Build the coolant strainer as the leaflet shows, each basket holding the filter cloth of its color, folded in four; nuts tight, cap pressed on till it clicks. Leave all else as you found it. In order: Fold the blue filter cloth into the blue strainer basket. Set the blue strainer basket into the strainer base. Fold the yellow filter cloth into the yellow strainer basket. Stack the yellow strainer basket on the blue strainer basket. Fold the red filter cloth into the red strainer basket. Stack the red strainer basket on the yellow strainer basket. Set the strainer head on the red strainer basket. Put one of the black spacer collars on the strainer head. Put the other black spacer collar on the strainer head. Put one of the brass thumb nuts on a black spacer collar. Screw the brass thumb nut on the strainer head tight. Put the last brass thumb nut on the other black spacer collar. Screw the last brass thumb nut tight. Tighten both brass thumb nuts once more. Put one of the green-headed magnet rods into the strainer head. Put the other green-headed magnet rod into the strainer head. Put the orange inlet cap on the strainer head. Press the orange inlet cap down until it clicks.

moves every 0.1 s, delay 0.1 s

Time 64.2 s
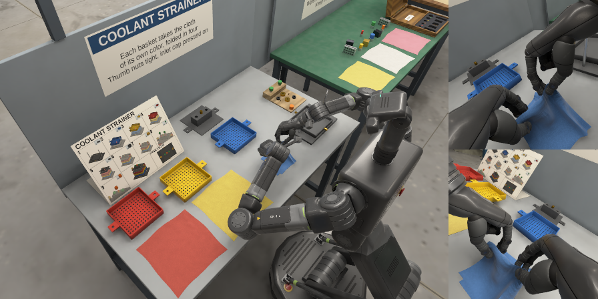C548 R569773505484595475408495539000t517542622i524557626m507556625r490543556l478542551e667743546 L557778490524595517545505411002t515461624i523443625m506445625r490458558l479459552e520762395

R498485501 L496483501t501493498i500503499m500504498l500499499
R497484502 L495483501t500494498
R495484502 L495483502t500495499i499502500m500503499
R494485502 L494483503t500496499i499501500m500502499r500501501l500501501
R494485503 L494483503t500497499r500501502l501501502
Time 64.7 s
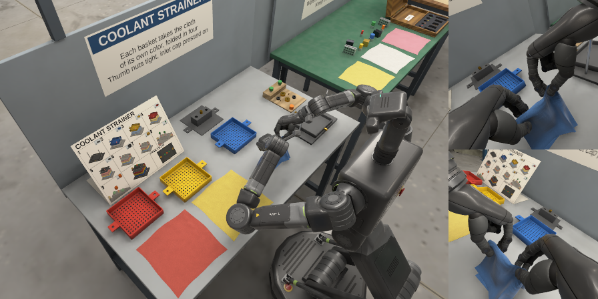C548 R567766506484595475408495539000t517542622i524557626m507556625r490543556l478542551e665740547 L555770492524596517544505411002t515461624i524443625m507445625r490457557l478458551e518758398

R494486503 L493484503r500501503l501501503
R494487503 L494486503r500501503l501501503
R494488503 L494487504t500498500i500501500r500501503l500501503
R494489503 L494487504
R494490503 L494488503r500500502l500500502
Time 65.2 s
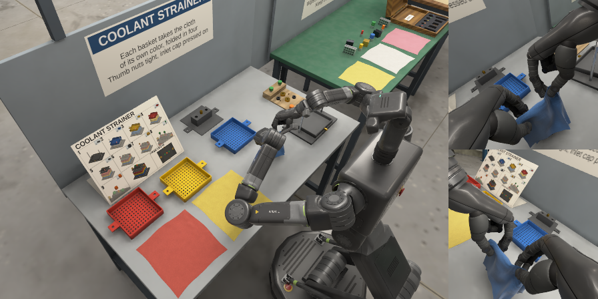C548 R564759508484595475408495539000t517542622i524557626m507556625r490543556l478542551e661737547 L551763494524596517544505411003t515462625i523443626m507445625r490459561l479460555e517754400

R494491503 L494489503r500500502
R495491503 L494491503
R497494501 L496493502l501500501
hold
R500499499 Lr500501501
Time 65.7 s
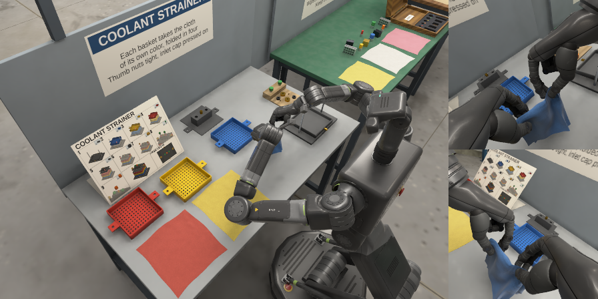C548 R561756509484595475408495539000t517542622i524557626m507556625r490543556l478542551e659735547 L548759495524596517544505411003t515462625i523443626m507445625r490459563l479460557e516751402

hold
hold
Lm500502500
hold
hold
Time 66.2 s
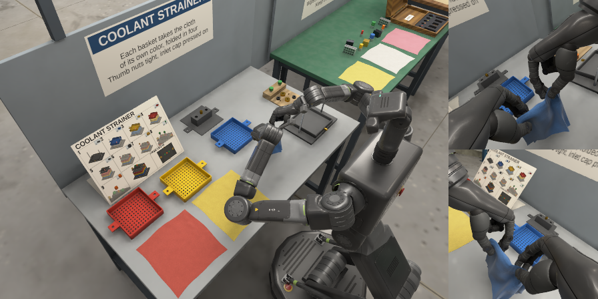C548 R561756509484595475408495539000t517542622i524557626m507556625r490543556l478542551e659735547 L548759495524596517544505411003t515462625i523443626m507445626r490460564l479460558e516751402

Li500502499
hold
hold
Li500501500
Ll500500501
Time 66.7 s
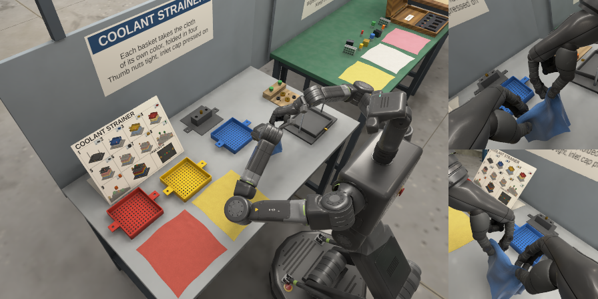C548 R561756509484595475408495539000t517542622i524557626m507556625r490543556l478542551e659735547 L548759495524596517545505411003t515462625i524444625m507446626r490460564l479460558e516751402

hold
hold
hold
hold
hold
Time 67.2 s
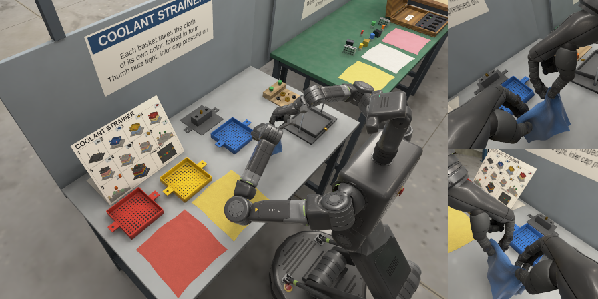C548 R561756509484595475408495539000t517542622i524557626m507556625r490543556l478542551e659735547 L548759495524596517545505411003t515462625i524443626m507446626r490460564l479460558e516751402

hold
hold
hold
Re501491501
Re505480503
Re506472503
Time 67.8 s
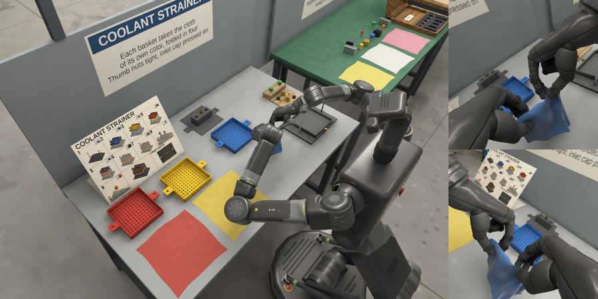C548 R561756509484595475408495539000t517542622i524557626m507556625r490543556l478542551e659734547 L548759495524596517545505411003t515462625i524444626m507446626r490460564l479460558e516751402

Re505470502
Re505471501 Le499497499
Re504471500
Re504470499
hold
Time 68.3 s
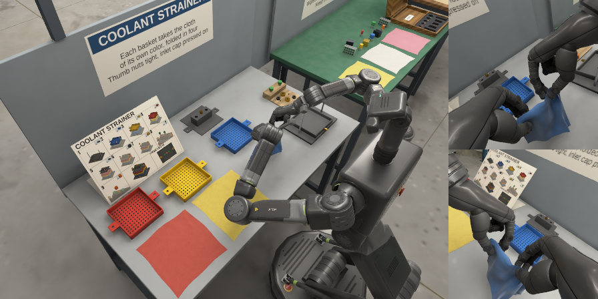C548 R561756509484595475408495539000t517542622i524557626m507556625r490543556l478542551e662720548 L548759496524596517545505411003t515462625i524444626m507446626r490460564l479460558e516750402

Re501488499
hold
hold
hold
hold
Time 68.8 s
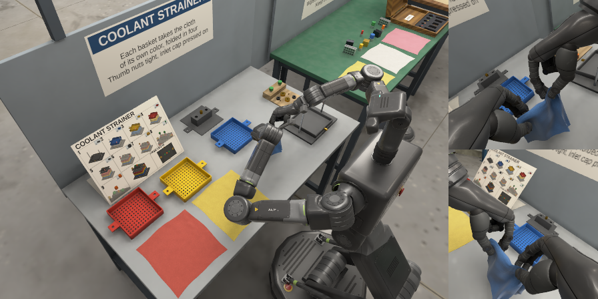C548 R561756509484595475408495539000t517542622i524557626m507556625r490543556l478542551e662714548 L548759495524596517545505411003t515462625i524443626m507446626r490460564l479460558e516750402

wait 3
R495498501 L495498501
R489497503 L489497503
R486497505 L485497505
R485497505 L485497505
R485497505 L485497505
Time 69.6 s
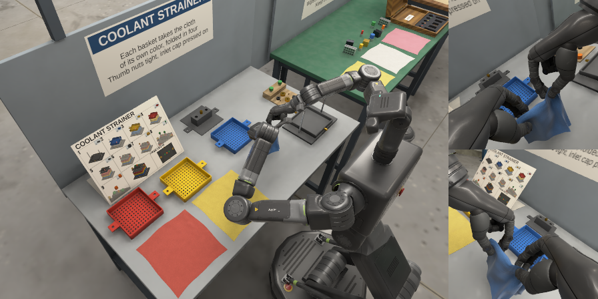C548 R557756511484595475408495539000t517542622i524557626m507556625r490543556l478542551e660714548 L544759497524596517545505411003t515462625i524443626m507446626r490460564l479460558e515750402

R484497506 L485497506
R484498507 L484497507
R483498508 L483497508
R483499509 L482498509
R482499511 L482498510
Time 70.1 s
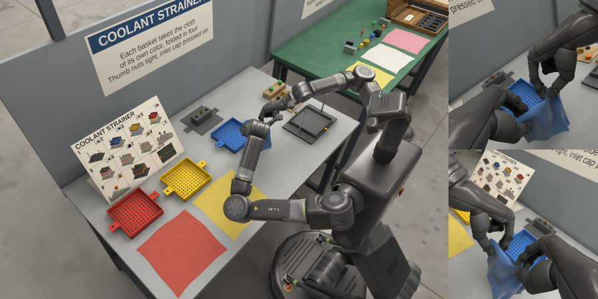C548 R549755515484595475408495539000t517542622i524557626m507556625r490543556l478542551e653714547 L536758501524596517544505411003t515462625i524443626m507446626r490460564l479460558e515748402

R482499512 L482499511
R482498513 L483499513
R482499515e486498496 L483499514
R482499516 L483499516
R482500517 L482500516
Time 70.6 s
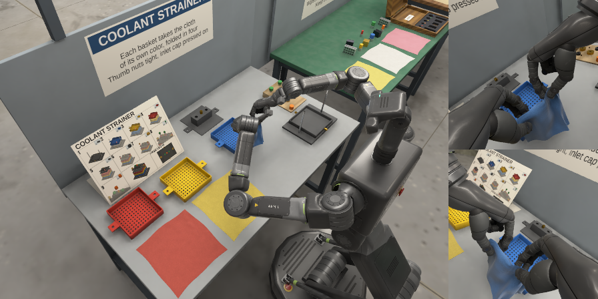C548 R539755522484595475408495539000t517542622i524557626m507556625r490543556l478542551e647715545 L527758508524595517544505411003t515462625i524443626m507446626r490460564l479460558e516747406

R483502516 L483502516
R483503516 L483502515
R485503514 L485502514
R487503513 L487502513
R489504510 L489504511
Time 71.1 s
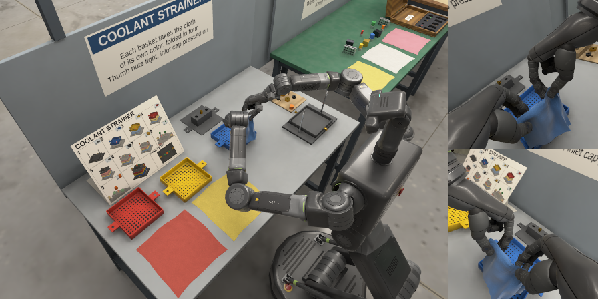C548 R531757530484595475408495539000t517542622i524557626m507556625r490543556l478542551e640717543 L518759516524595517544505410003t515462625i524443626m507446626r490460564l479460558e517745412

R491507509 L490507509
R492510507 L491509507
R493512507 L493511506
R493513506 L494513505
R494514505 L495513505
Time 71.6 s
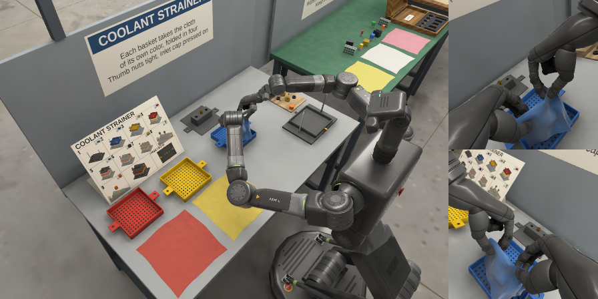C548 R526761534484595475408495539000t517542622i524557626m507556625r490543556l478542551e636720542 L513764520524595517544505410003t515462625i524443626m507446626r490460564l479460558e519746416

R496513504 L495513504
R498508503 L498507503
L500503500
R501499499
hold
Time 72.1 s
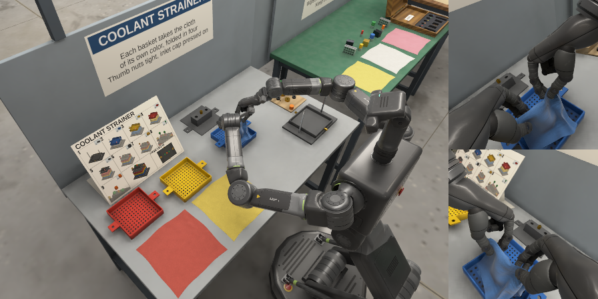C548 R524766536484595475408495539000t517542622i524557626m507556625r490543556l478542551e634723541 L512768522524595517544505411003t515462625i524443626m507446626r490460564l479460558e520748417

hold
hold
R499501502 L499501501
R497504504 L497503503
R496506505 L496504504
R496506505 L495504504
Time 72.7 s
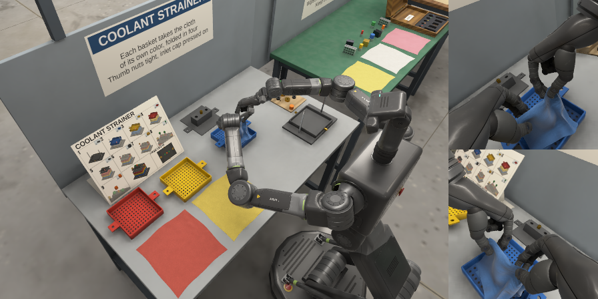C548 R523767537484595475408495539000t517542622i524557626m507556625r490543556l478542551e633724541 L511769522524595517544505411003t515462625i524443626m507446626r490460564l479460558e520748417

R496506506e493501497 L495504504
R495506507 L495505505e501497505
R495506507 L495506505
R494507507 L494506505
R493508507 L493507506
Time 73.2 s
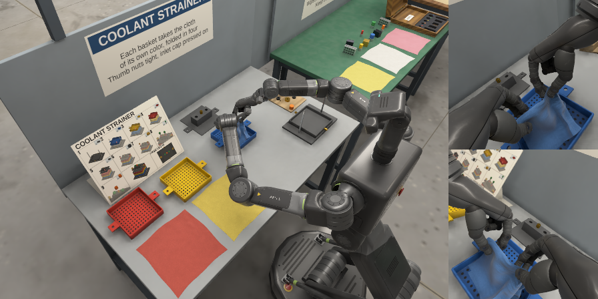C548 R521771540484595475408495539000t517542622i524556626m507556625r490543556l478542551e630725539 L508772525524595517544505411003t516462625i524443626m507446626r490460564l479460558e521747420

R493508508 L492507506
R492509508 L493507506
R492510508 L493507506
R492509507 L493507506
R493508508 L493507506
